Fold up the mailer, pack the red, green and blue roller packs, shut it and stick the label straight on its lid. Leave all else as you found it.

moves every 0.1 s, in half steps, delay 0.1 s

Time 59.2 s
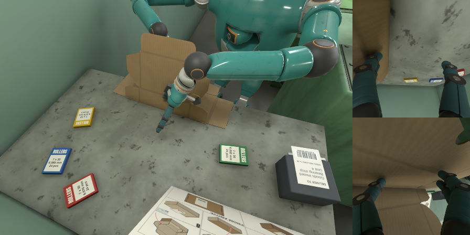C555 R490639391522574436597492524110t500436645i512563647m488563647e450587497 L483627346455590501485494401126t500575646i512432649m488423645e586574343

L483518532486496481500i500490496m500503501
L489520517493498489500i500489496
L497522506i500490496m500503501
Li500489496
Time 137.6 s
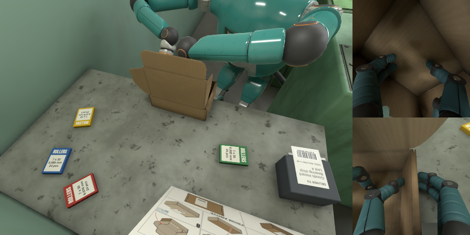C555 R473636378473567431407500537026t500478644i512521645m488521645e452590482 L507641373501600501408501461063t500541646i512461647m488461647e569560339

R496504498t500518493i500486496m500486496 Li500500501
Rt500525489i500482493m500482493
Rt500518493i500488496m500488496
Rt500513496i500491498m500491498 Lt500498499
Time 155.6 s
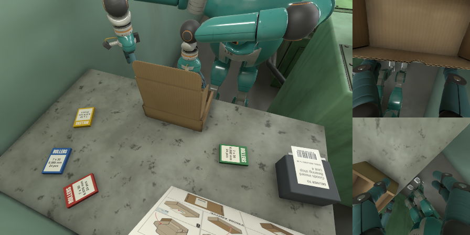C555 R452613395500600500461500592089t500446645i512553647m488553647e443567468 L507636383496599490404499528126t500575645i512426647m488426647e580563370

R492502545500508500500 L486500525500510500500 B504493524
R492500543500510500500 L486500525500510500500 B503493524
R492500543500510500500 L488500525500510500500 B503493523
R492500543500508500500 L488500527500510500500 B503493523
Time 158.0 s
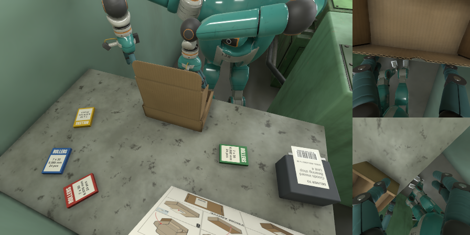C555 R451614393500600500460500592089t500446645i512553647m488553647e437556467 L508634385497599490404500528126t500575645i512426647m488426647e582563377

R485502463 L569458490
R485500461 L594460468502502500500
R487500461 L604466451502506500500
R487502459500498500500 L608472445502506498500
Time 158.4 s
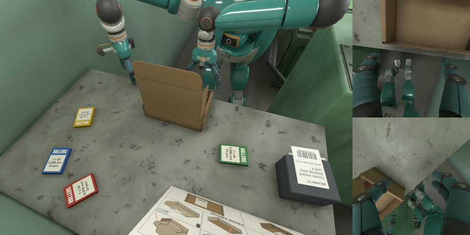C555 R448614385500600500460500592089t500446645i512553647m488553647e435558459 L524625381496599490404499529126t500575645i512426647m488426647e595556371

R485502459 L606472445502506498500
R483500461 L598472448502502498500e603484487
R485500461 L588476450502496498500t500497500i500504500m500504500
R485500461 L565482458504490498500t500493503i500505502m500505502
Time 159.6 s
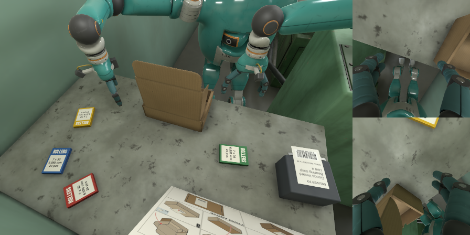C555 R438614359500600501459500591089t500446645i512553647m488553647e436568433 L555617357499600496400499504112t500565646i512436647m488436647e630553365

R485500461498500500500e511510463 L500498474502482500500t500498500i500504500m500504500
R485500461e513512461 L498498472502482500500t500497500i500504500m500504500
R485502461 L498498470502480500500t500493500i500504500m500504500
R485502459500498500500 L499502468504480500500i500504500m500504500
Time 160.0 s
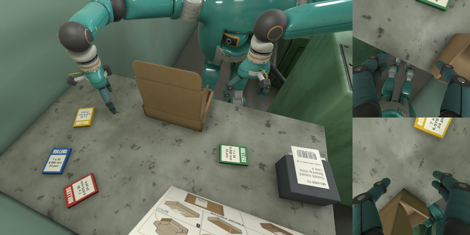C555 R434615351500600500459500591089t500446645i512553647m488553647e439569425 L555616351500600498401500490104t500561646i512441647m488441647e629554365

R485500461 L499498468502480500500t500498500i500504500m500504500
R487500465 L500500472502482500500t500499500i500504500m500504500
R490500473 L500500476502486500500t500499500m500504500
R495500484 L499500486t500497500
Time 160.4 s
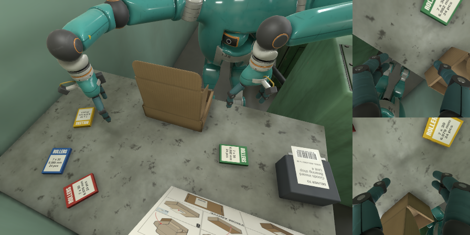C555 R431615343501600500458500591089t500446645i512553647m488553647e443571415 L555616345500600500403500476095t500557646i512445647m488445647e627555365

Lt500497500i500503500m500502500
Lt500489500i500509500m500508500
Lt500498500i500501500m500502500
Lt500502500i500498500m500498500
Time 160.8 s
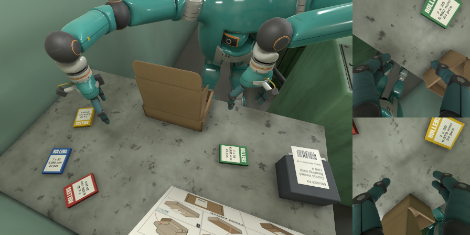C555 R431615342501600500458500591089t500446645i512553647m488553647e445571413 L555616344500600500403500474082t500550646i512451647m488450647e626555365

R498500502 B500499501
R499500506 B501498502
R497500510500502500500 L498500502500502500500 B501497504
R497500514 L496500502 B501496506
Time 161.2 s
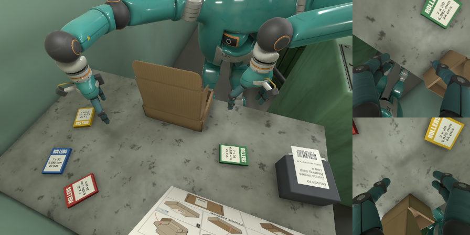C555 R431615342500600500458500591089t500446645i512553647m488553647e444571413 L555616344500600500403500474089t500554646i512448647m488447647e626555365

R498500518500504500500 L496500504500504500500 B501495508
R496500522500504500500 L497500506500504500500 B502494510
R494502525500504500500 L495500506500504500500 B502493511
R494502527500506500500 L494500504500506500500 B503491513
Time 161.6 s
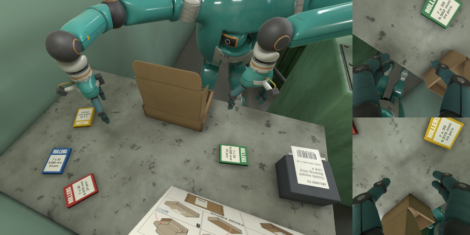C555 R431615342500600500458500591089t500446645i512553647m488553647e441571414 L555616344500600500403500474090t500554646i512448647m488447647e626555366

R495500533500506500500 L495500506500506500500 B503490514
R493500535500506500500 L493500507500506500500 B503489516
R493500537500506500500 L493500509500506500500 B503489517
R493500541500508500500 L493500509500508500500 B504488518
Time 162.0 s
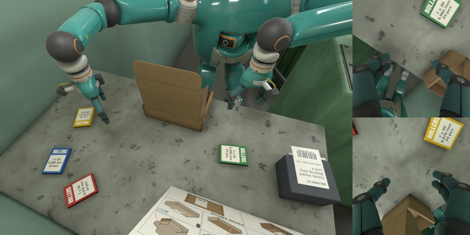C555 R431615342500600500458500591089t500446645i512553647m488553647e435570415 L555616344500600500403500474090t500554646i512448647m488447647e626555367

R494500543500508498500 L493500509500508500500 B504487519
R492500545502508498500 L493500509500508500500 B504486520
R490502547502508500500 L491500511500508500500 B505485521
R490500549500508500500 L491500511500510500500 B505485522
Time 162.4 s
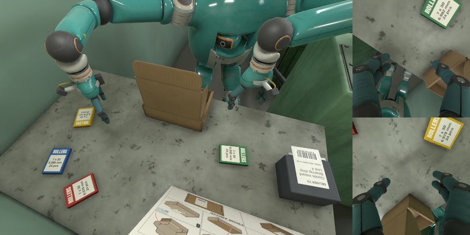C555 R431615342500600500458500591089t500446645i512553647m488553647e429567416 L555616344500600500403500474090t500554646i512448647m488447647e625555369

R492502549500510498500 L491500511500510500500 B505485523
R492500551500510500500 L493500511500508500500 B505485523
R490500553502510500500 L491500511500508500500 B505484523
R490500553502510498500 L491500511500510500500 B505484524
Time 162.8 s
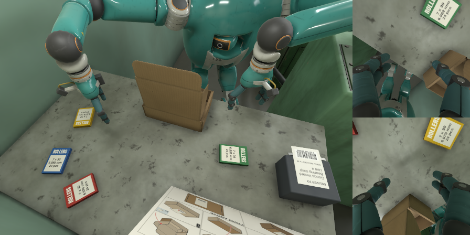C555 R431615342499600499458500591089t500446645i512553647m488553647e423563416 L555616344500600500403500474090t500554646i512448647m488447647e624555372

R490502553500510498500 L491500513500510500500 B505484524
R492500553500508500500 L491500513500510500500 B505484524
R492500553500508500500 L491500511500510500500 B505484524
R490500551500510500500 L491500511500510500500 B505484523
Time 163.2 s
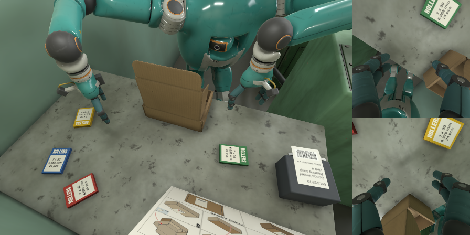C555 R431615342500600500458500591089t500446645i512553647m488553647e418558415 L555616344500600500403500475090t500554646i512448647m488447647e623555374

R490500551502510500500e496486550 L491500511500508500500 B505484523
R490500551502508500500 L491500511500508500500 B504484523
R492500549500508500500 L493500511502508500500e494494500 B504485522
R492500547500510500500 L493500511502508500500 B504486521
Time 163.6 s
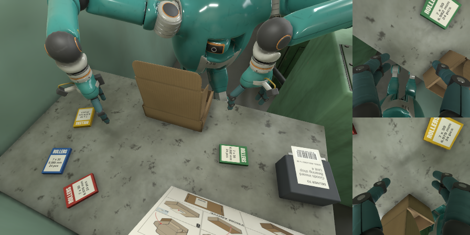C555 R431615342500600500458500591089t500446645i512553647m488553647e414554414 L555616344500600500403500474090t500554646i512448647m488447647e622555376

R494498543500508498500 L493500509500508500500 B505486520
R493500541502506498500 L493500509500508500500 B504487519
R493500539502508500500 L493500509500508500500 B504488518
R493500539500508500500 L495500508500508500500 B503489517
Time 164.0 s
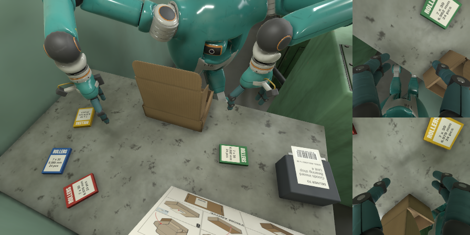C555 R431615342500600500458500591089t500446645i512553647m488553647e411551414 L554616344500600500403500474090t500554646i512448647m488447647e621554378

R495500535500506500500 L497500508500506500500 B503489516
R495500531500504500500 L495500506500504500500 B503490514
R494500527500504500500 L494500504500504500500 B503491512
R496500524500504500500e500502524 L496500504500506500500 B502493511
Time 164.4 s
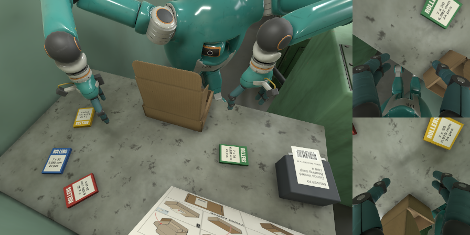C555 R431615342500600500458500591089t500446645i512553647m488553647e410548413 L554616344500600500403500474090t500554646i512447647m488447647e620554380

R498498520500504500500 L499500506 B502494510
R498498518500504500500 L498500504500502500500 B502495508
R497500512 L498500502500502500500 B501496506
R499502508 L498500502 B501497504
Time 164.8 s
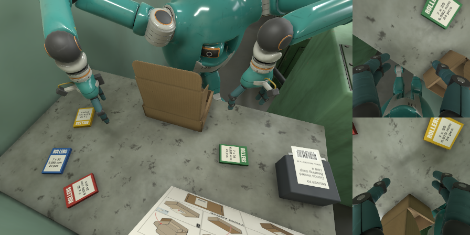C555 R431615342500600500458500591089t500446645i512553647m488553647e409548412 L555616344500600500403500474090t500554646i512447647m488447647e620554381

R500500506 B500498503
L500500500
hold
hold
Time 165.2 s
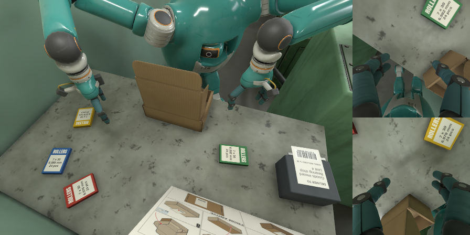C555 R431615342500600500457500590089t500446645i512553647m488553647e409548412 L555616344500600500404500474090t500554646i512447647m488447647e620554381

R500500500
hold
R500500500500502500500
hold
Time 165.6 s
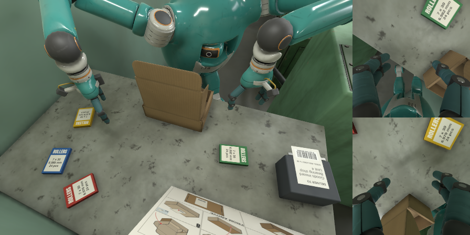C555 R431615342500600500457500590089t500446645i512553647m488553647e409548412 L555616344500600500404500474090t500554646i512447647m488447647e620554381

R500500500
hold
hold
R493504466500498500500
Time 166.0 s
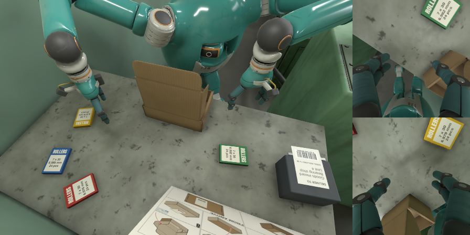C555 R431615342500600500458500591089t500446645i512553647m488553647e409548412 L555616344500600500404500474090t500554646i512447647m488447647e620554381

R484508429
R478512400500496500500
R472514384500494500500
R472516378500494500500
